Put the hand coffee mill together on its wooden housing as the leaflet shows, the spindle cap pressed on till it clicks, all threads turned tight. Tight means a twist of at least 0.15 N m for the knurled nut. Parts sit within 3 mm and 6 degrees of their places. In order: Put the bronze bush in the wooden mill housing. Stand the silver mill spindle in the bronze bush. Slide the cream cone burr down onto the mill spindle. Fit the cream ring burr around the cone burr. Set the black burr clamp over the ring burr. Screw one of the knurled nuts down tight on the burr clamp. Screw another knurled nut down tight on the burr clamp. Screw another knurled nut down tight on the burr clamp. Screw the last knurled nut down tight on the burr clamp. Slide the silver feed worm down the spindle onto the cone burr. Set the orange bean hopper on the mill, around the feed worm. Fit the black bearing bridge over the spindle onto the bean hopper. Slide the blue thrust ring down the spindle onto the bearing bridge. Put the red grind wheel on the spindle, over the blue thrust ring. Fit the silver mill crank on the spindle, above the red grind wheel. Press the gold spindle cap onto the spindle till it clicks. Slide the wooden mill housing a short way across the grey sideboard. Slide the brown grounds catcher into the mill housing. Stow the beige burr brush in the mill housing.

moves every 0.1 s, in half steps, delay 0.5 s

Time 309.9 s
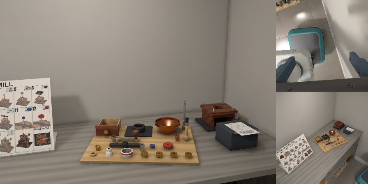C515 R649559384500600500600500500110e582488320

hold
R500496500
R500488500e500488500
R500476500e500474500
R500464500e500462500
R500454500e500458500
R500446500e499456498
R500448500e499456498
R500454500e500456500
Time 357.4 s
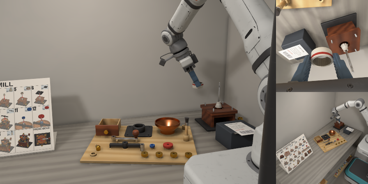C515 R566571532547588497505500600044e561471456

R549544536
R523570518
R506584505
R501588502
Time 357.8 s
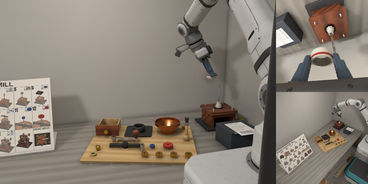C515 R584564545546589497506500600044e569475462

R500590500
R499586498
R499568498
R499546498
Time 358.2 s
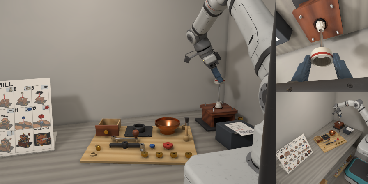C515 R593575552547588497506500600044e574482469

R500524500
hold
hold
hold
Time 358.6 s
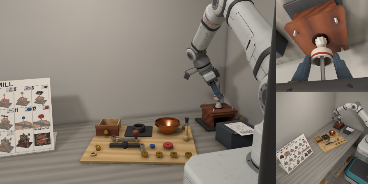C515 R593594552547588497506500600044e573490475

R499498498
hold
R499498498
hold
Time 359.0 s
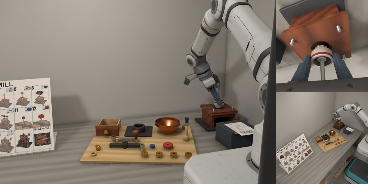C515 R593598552547588497506500600044e573494477

hold
R500506500
R500516500500500497500
R500520500
R500520500
R500516500
R500512500
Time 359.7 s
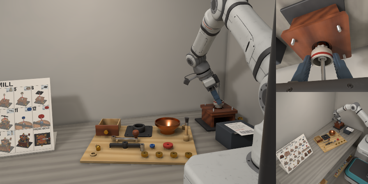C515 R593598551547588497506500600044e573494477

R500508500
hold
hold
R500504500500500500510
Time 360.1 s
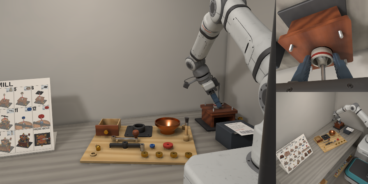C515 R593602552548588497506500600044e572496478

R500504500500500500509
hold
hold
R500500500
hold
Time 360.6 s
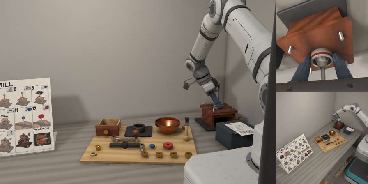C515 R593603552548588497506500600044e572497478

R500492500
R500480500
R493472498
R481474494
R459476488
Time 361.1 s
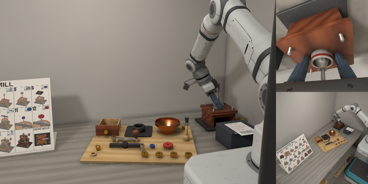C515 R593604552548588497506500600053e572497479

R431472481
R409474478501500502517
R397482475
R394492474
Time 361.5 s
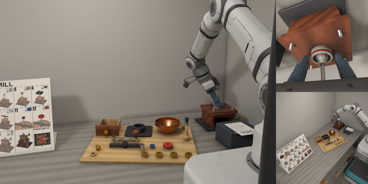C515 R592600551548588497506500600053e571494477

R393498473
R393504473498502501500
R394508474
R394512474
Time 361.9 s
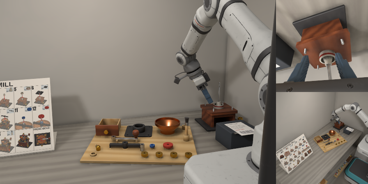C515 R579595548548588498506500600053e565491474

R393514473
R393516473
R394516474
R394516474
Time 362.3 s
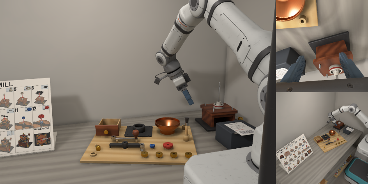C515 R553594542547588497506500600070e551492470

R394518474
R397524475
R405536476
R427542482
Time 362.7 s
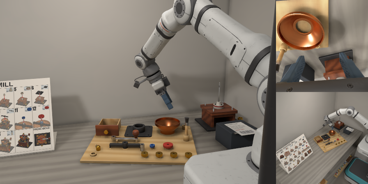C515 R530597537548588497506500600070e538498468

R457540489
R482528496500502503500
R497514500
hold
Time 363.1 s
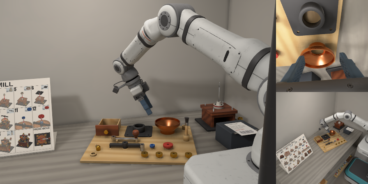C515 R511601532548588497507500600070e529506466

hold
hold
hold
hold
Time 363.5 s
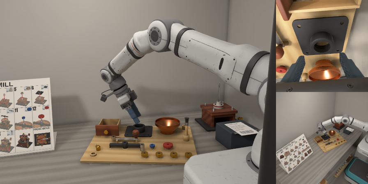C515 R500609530547588496507500600070e523516466

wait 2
R501514502
R501528502
R501538502
R500538500
R500532500
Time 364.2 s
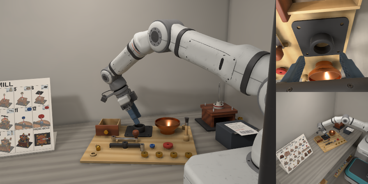C515 R500610530547588496507500600070e523516466

R498522501
R500512500
hold
hold
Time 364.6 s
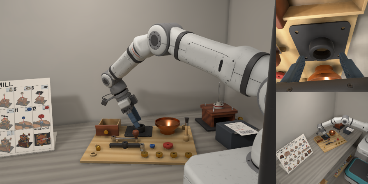C515 R500616530547588496507500600070e522520467

R500498500500500500479
hold
hold
hold
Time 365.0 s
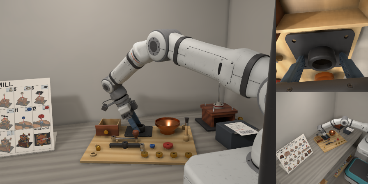C515 R500620530547588496507500600070e522523468

hold
hold
R500500500502500499492
hold
hold
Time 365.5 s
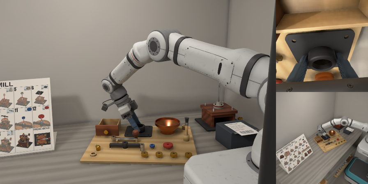C515 R500620530547588496507500600056e522523468

R500478500
R500454500
R499420498
R503398498
R514388502500498500500
R533394508
R560410513500494500500
